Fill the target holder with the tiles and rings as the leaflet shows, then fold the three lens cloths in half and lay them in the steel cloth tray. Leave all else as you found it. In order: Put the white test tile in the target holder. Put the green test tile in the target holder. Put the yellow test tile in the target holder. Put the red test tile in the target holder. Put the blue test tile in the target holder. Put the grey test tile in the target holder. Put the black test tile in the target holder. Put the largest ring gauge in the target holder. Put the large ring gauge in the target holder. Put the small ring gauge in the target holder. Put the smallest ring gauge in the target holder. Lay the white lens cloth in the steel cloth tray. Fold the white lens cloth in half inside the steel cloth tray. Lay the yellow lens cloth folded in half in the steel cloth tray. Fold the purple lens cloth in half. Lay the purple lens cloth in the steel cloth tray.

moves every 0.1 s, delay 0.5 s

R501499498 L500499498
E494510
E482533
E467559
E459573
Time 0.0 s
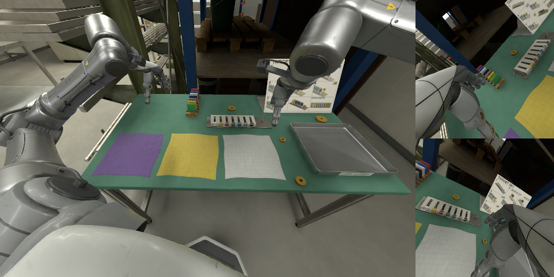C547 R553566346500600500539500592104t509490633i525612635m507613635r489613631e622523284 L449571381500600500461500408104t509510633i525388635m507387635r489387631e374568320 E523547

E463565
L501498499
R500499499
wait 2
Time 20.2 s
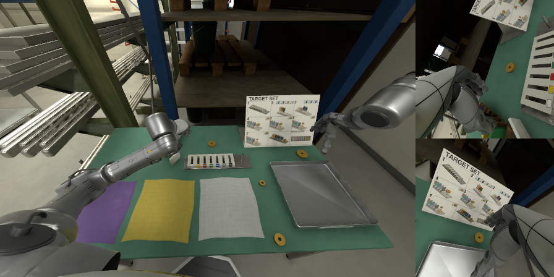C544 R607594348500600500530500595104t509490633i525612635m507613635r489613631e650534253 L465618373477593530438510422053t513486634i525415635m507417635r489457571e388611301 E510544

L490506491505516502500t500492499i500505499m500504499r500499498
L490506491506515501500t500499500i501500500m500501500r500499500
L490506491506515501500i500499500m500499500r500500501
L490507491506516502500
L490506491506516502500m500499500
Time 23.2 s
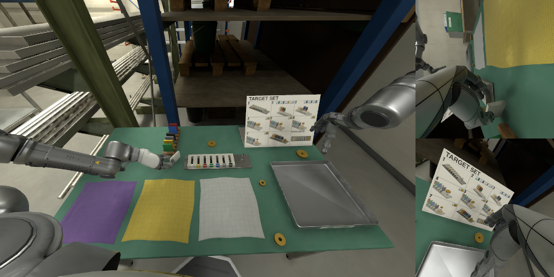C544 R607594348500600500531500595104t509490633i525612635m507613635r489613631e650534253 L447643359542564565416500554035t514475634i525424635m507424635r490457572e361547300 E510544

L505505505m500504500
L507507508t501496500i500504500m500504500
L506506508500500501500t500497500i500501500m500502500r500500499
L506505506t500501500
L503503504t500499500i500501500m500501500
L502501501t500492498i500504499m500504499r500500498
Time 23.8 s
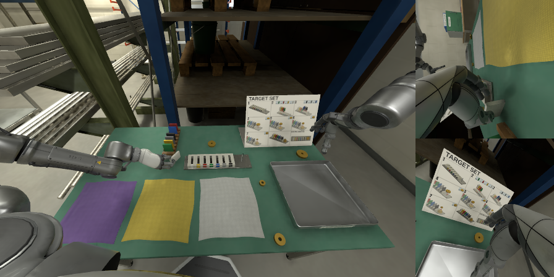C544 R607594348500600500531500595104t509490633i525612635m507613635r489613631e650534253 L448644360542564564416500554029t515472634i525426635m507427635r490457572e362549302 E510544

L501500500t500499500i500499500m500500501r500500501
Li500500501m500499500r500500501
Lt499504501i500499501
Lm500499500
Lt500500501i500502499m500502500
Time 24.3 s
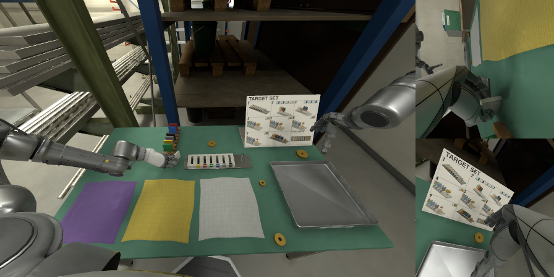C544 R607594348500600500531500595104t509490633i525612635m507613635r489613631e650534253 L451648364541565564416500554024t515469634i525429635m507430635r490457571e364552305 E510544

Lt501496500i500506499m500504500
Lt501495500i500505500m500505500
Lt501494500m500505500
Li500504500m500505500
Lt501496500i500505500m500505500
Lt501495500i500505500m500505500
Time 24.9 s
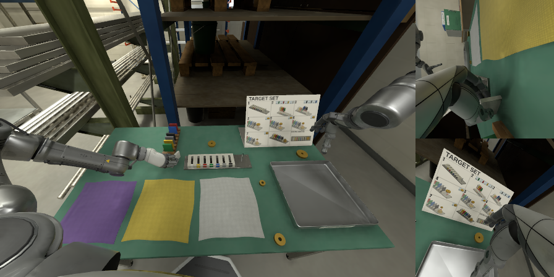C544 R607594348500600500531500595104t509490633i525612635m507613635r489613631e650534253 L451648364541565564416500554020t515468635i525431635m507431635r490457571e364552305 E510544

Lt500499500i500505500m500505500
Lt500496499i500501499m500501499
Lt501489496i499504498m500504497r500500498
Lt502482493i499506497m499505496r500500497
Lt502482493i498508497m499508496r500500497
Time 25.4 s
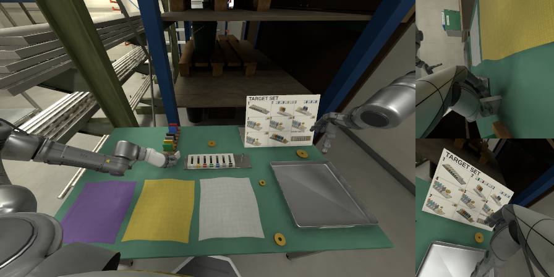C544 R607594348500600500531500595104t509490633i525612635m507613635r489613631e650534253 L451648364541565564416500554008t516462635i526438636m507438636r490457571e364552305 E510544

Lt501483494r500500497
Lt501484495r500500497
Lt501484495r500500497
Lt501484495r500500497
Lt501484494i499509497r500499497
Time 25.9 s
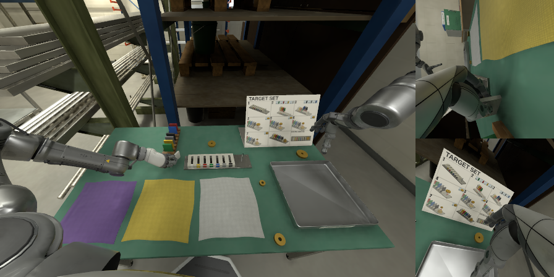C544 R607594348500600500531500595104t509490633i525612635m507613635r489613631e650534253 L451648364541565564416500554005t517460634i526439635m507439635r490457569e364552305 E510544

L500498499t501484494r500499497
L500495499t501484494r500499497
L500491499t501484494
L500484499t501484494r500499498
L500477499t501484494r499498499
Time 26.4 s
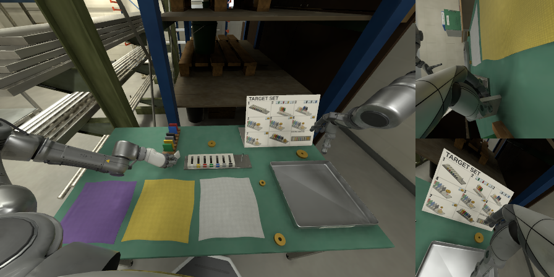C544 R607594348500600500531500595104t509490633i525612635m507613635r489613631e650534253 L451648364541565564416500554005t517460634i525439635m506439635r490457565e364552305 E510544

L501470499499500500500t501484494
L502467499497500501500t501484494
L505471500493498502500t501484494e508470507
L508478501489497503500t501484495e514471514
L509485502488497503500t501484495e518474518
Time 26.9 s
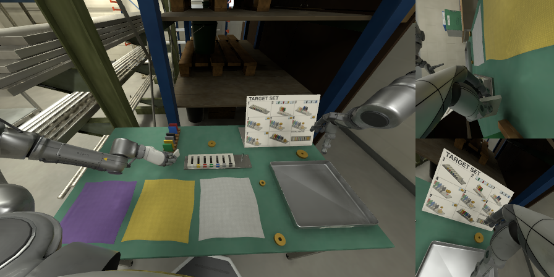C544 R607594348500600500531500595104t509490633i525612635m507613635r489613631e650534253 L451643364541565564416500554005t517460634i526439635m506439635r489455561e364549304 E510544

L509490502488496503500t501484495
L508492502487496504500t501484494
L508493501487496504500t501484494e520483518
L509494501487496504500t501484494e518488516
L508495502487496503500t501484494e520488517
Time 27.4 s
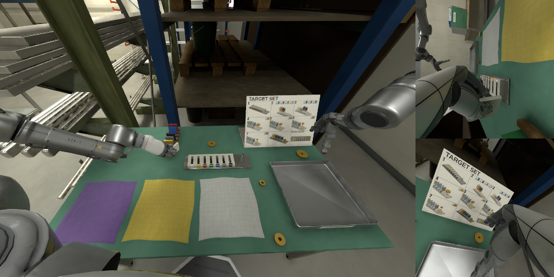C544 R607594348500600500531500595104t509490633i525612635m507613635r489613631e650534253 L454629365536575556414504550005t517460634i526439635m506439635r489453560e367533307 E510544

L508496502487496503500t501484494e520490517
L508496502488496504500t501484494e520492516
L508497502488497504500t500484494e521493516
L508497502487496504500t500484494e521495516
L509497502487496504500t500484494m500507497e521496516
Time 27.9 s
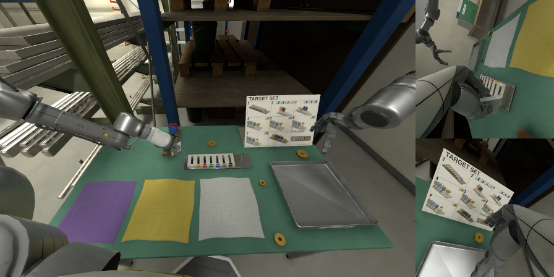C544 R607594348500600500531500595104t509490633i525612635m507613635r489613631e650534253 L458626365527588539410509542005t517460634i526439635m506439635r489453560e377524315 E510544

L508498502488496503500t500484494e521497515
L508498502488496503500t500484495e520499514
L508498502488496504500t500484495e519502514
L508499502488496504500t500484495e518504513
L508499501487496503500t500484494e518506513
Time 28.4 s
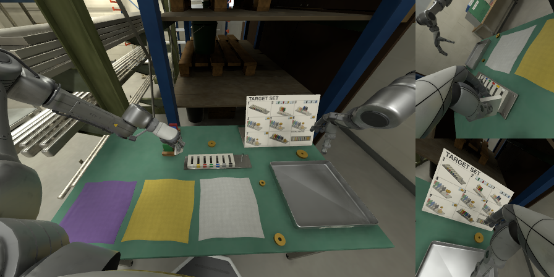C544 R607594348500600500531500595104t509490633i525612635m507613635r489613631e650534253 L462626366518597518406511533005t517460634i526439635m507439635r489453560e387520322 E510544

L508499501487496503500t500484494e518507513
L508499502488496503500t500484494e516509512
L508499503488496503500t500484495e516511512
L508499502488496504500t500484495e515512511
L507499502488496504500t500484495e514514511
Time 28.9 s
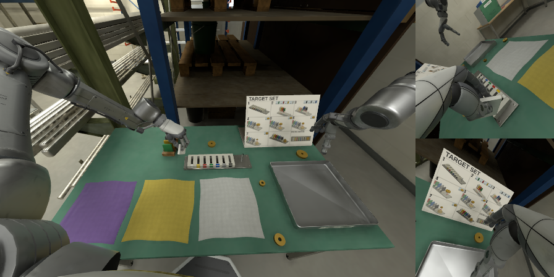C544 R607594348500600500531500595104t509490633i525612635m507613635r489613631e650534253 L466625366511599496403512523005t517460634i526439635m507439635r489453560e396520329 E510544

L507499502488496503500t500484494e514514510
L507499502487496503500t500484494e514516510
L508500502487496503500t500484494e514519510
L508500502488496504500t500484494e513519509
L507501501488496504500t500484494e512520508
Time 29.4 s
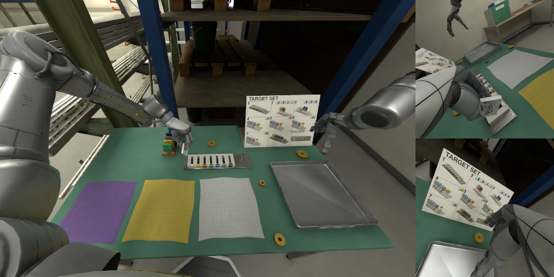C544 R607594348500600500531500595104t509490633i525612635m507613635r489613631e650534253 L470625367506597476401510514005t517460634i526439635m507439635r489453560e402523333 E510544

L507501501488496503500t500484494e511524508
L507503502488496503500t500484495e513525508
L506507501488496503500t500484495e514528508
L506510501490497503500t500484495e512529506
L503513500494498502500t500484494e506528504
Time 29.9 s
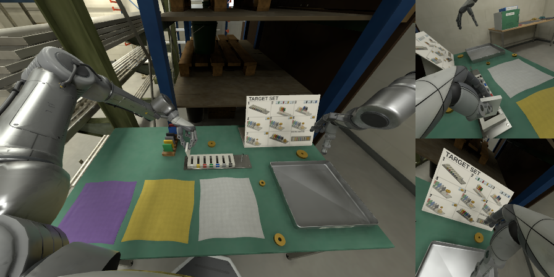C544 R607594348500600500531500595104t509490633i525612635m507613635r489613631e650534252 L474625368502589454400505505005t517460634i526439635m507439635r489453560e408531338 E510544

L501515499t500484494e503526502
L499511499t500484494
L499506499t500484494
L499503499t500484494
Lt500484494
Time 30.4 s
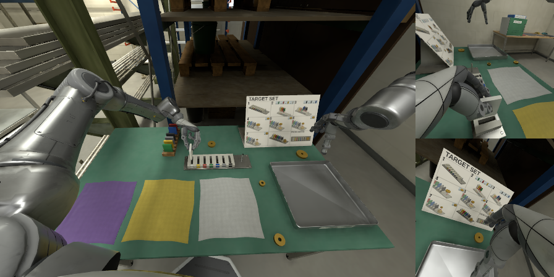C544 R607594348500600500531500595104t509490633i525612635m507613635r489613631e650534252 L478629368501577436400499498005t517460634i526439635m507439635r489453560e413546341 E510544

Lt500484494
Lt500484494
Lt500484495
Lt500484495
Lt500484494
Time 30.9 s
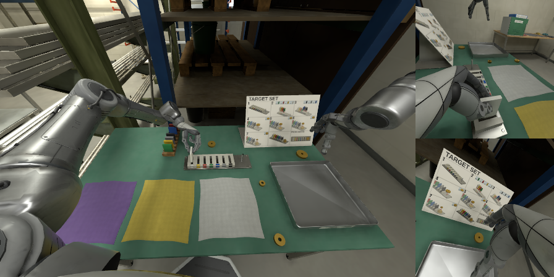C544 R607594348500600500531500595104t509490633i525612635m507613635r489613631e650534252 L478633368501577436400499497005t517460634i526439635m507439635r489453560e413551341 E510544

L499499498t500484494
Lt500484494
Lt500484494i498509496
Lt500484494
Lt500484494
L499499499t500484494
L498501499499499499500t500484494i498509497
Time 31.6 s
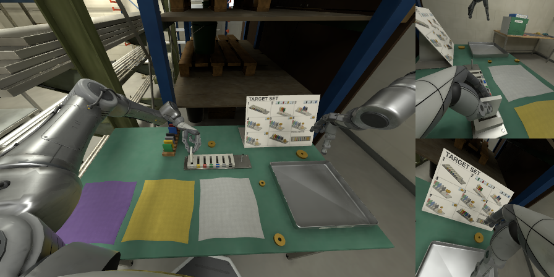C544 R607594348500600500531500595104t509490633i525612635m507613635r489613631e650534252 L478633368501577436400499497005t517460634i526439635m507439635r489453560e413550341 E510544

L498502499t500484494
L498504498499498499500t500484494
L498504498499498499500t500484495
Lt500484495
L499500499500499499500t500484495
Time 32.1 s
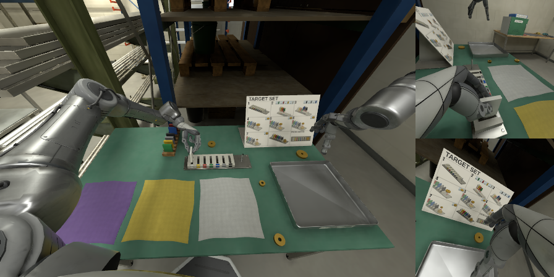C544 R607594348500600500531500595104t509490633i525612635m507613635r489613631e650534252 L478633368501577436400500497005t517460634i526439635m507439635r489453560e413551341 E510544

Lt501484494
Lt501484494
Lt501484494
Lt501484494
L499500499t501484494
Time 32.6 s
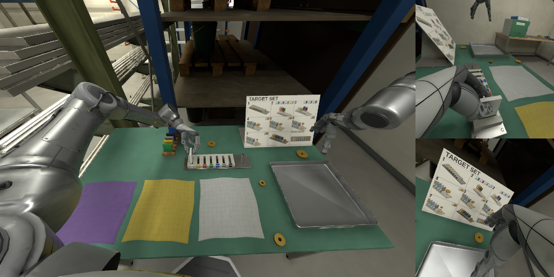C544 R607594348500600500531500595104t509490633i525612635m507613635r489613631e650534252 L477635368504575434400501494005t517460634i526439635m507439635r489453560e412553340 E510544

L499502499t501484494
L500503499t501484495
L500503499t501484495
L499504499t501484495
L499504499t501484494
L500504499t501484494
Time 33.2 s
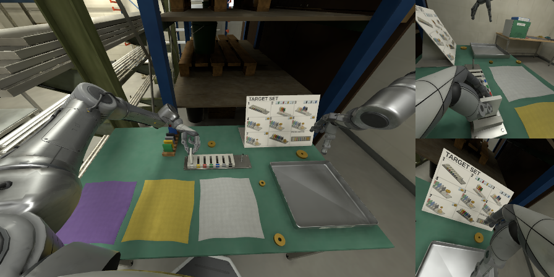C544 R607594348500600500531500595104t509490633i525612635m507613635r489613631e650534252 L477636368505575435400501494005t517460634i526439635m507439635r489453560e412553340 E510544

L500503499t501484494
L499503499t501484494
L499503499t501484494
L499504499t501484494
L499504499t501484495
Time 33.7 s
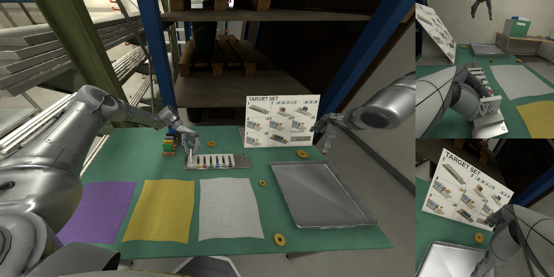C544 R607594348500600500531500595104t509490633i525612635m507613635r489613631e650534252 L477638368505575434400502494005t517460634i526439635m507439635r489453560e413555340 E510544

L499503499t501484495
L499503499t501484495
L500503498t501484494
L499499499t501484494
Lt501484494
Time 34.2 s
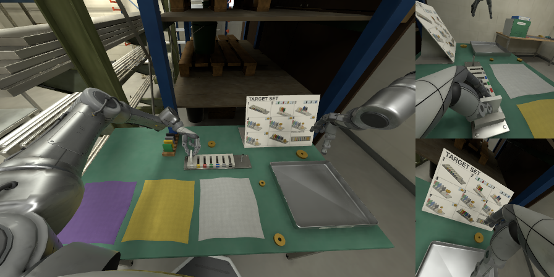C544 R607594348500600500531500595104t509490633i525612635m507613635r489613631e650534252 L477641368505575434400502494005t517460634i526439635m507439635r489453560e413557341 E510544

Lt501484494
Lt501484494
Lt501484494
Lt501484494
Lt501485495
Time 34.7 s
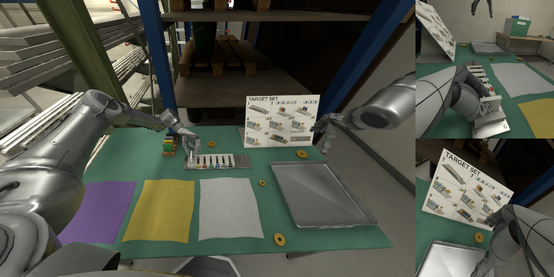C544 R607594348500600500531500595104t509490633i525612635m507613635r489613631e650534253 L477641368505575435400502494005t517460634i526439635m507439635r489453560e413558341 E510544

Lt500493498i499504499m500503499
Lt500501500i500499500m500500501
Lm500499500
Li500499500
Lt500500499i500499500m500499499
Lt500501500i500498500m500498500
Lt499505500i500495500m500494500r500501501
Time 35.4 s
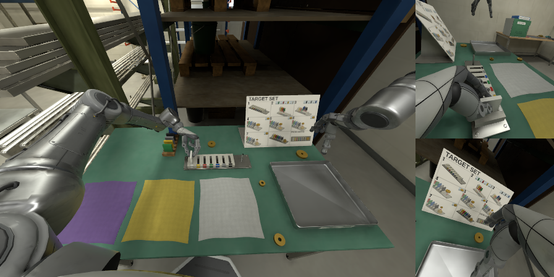C544 R607594348500600500531500595104t509490633i525612635m507613635r489613631e650534253 L477641368505575434400502494007t517461634i526439635m507438635r489453560e413558341 E510544

Lt499508500i500492500m500492500r500502505
Lr500501506
Lr501501506
Lr501501506
hold
Lr500501503
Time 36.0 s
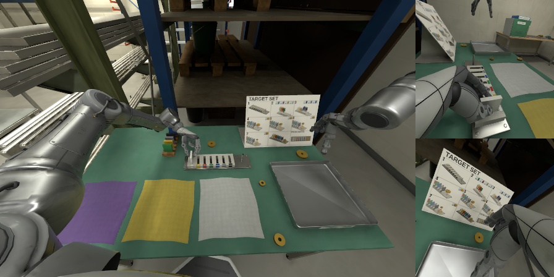C544 R607594348500600500531500595104t509490633i525612635m507613635r489613631e650534252 L477641368505575434400501494012t516463634i526436635m507435635r489454561e413558341 E510544

hold
hold
L500494501
L499487503
L495479506503497501500
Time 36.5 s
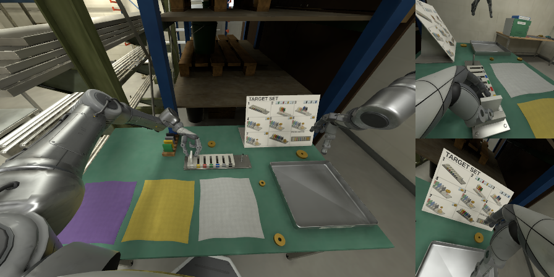C544 R607594348500600500531500595104t509490633i525612635m507613635r489613631e650534252 L477641368505575434400502494025t515470634i526429635m507429635r489457571e413558341 E510544

L491475507505493502500
L488478505507490502500
L486485502508489502500
L485489501508488503500
L486489501509488503500
L487489501509488503500
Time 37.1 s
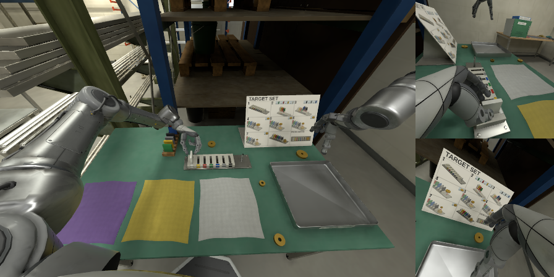C544 R607594348500600500531500595104t509490633i525612635m507613635r489613631e650534252 L476635370506577437400501491025t515470634i526429635m507429635r489457571e409551339 E510544

L487489501509488503500
L486490500508488502500
L487490500508489502500
L489492500507490502500
L491493500505492502500
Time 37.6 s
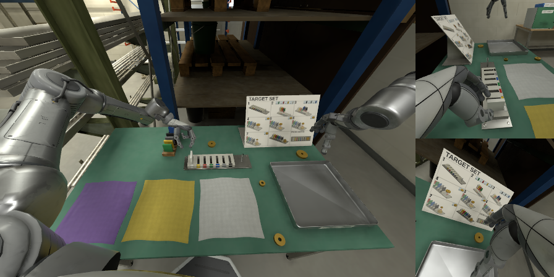C544 R607594348500600500530500595104t509490633i525612635m507613635r489613631e650534252 L470628373514586452405498470025t515470634i526429635m507429635r489457571e394539332 E510544

L494495500504495502500
L497496500503497501500
hold
L499499499
hold
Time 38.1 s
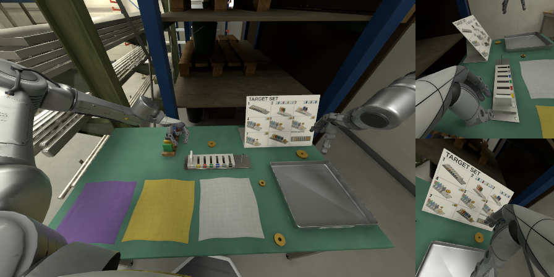C544 R607594348500600500530500595104t509490633i525612635m507613635r489613631e650534253 L463624374518593467413500451025t515470634i526429635m507429635r489457571e384532324 E510544

hold
Li499499500
Lt499504501i499494501m499504498
Lt497516503i497480503m498517485
Lt495530501i495472501m499525464
Lt495533499i495471499m500518458
Lt496525496i494478496m501506467
Li495487497m501501483
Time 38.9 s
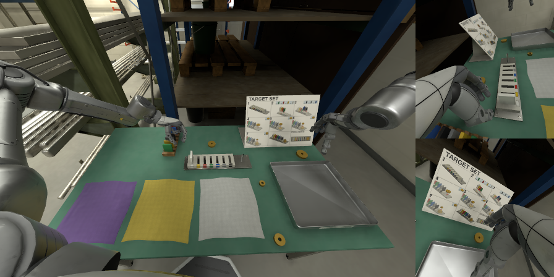C544 R607594348500600500531500595104t509490633i525612635m507613635r489613631e650534253 L462623375518594471415500447026t515470634i526428635m507429635r489457571e383531323 E510544

Lm501502492
Lt500501500m500500494
Lt501497500i500501500
L499499499500499500500t501493501i500505501
L497499500500497501500t502490501i500508501
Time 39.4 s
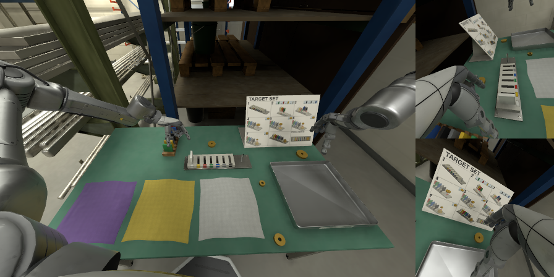C544 R607594348500600500531500595104t509490633i525612635m507613635r489613631e650534253 L462623375518594471415500447070t509508633i519391636m506453588r489457571e383531322 E510544

L495499500501493502500t502490500i500507499
L493499501502490503500t502490500
L493499501502490504500t502490500i500502498
L493499501502490504500t502489500i500503499
L493500501502489503500t502489500i500507500
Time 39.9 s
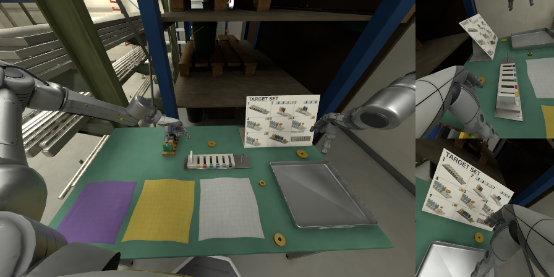C544 R607594348500600500531500595104t509490633i525612635m507613635r489613631e650534253 L462623375518594471415500447067t509506633i516394636m506453580r489457571e383530322 E510544

L492500501503489503500t502489500i500510500
L492500501503490504500t502490500i500511500
L493499501502490504500t502492500i500511500
L493499501502489504500t501493500i500511500
L493499500502489504500t501494500i500511500
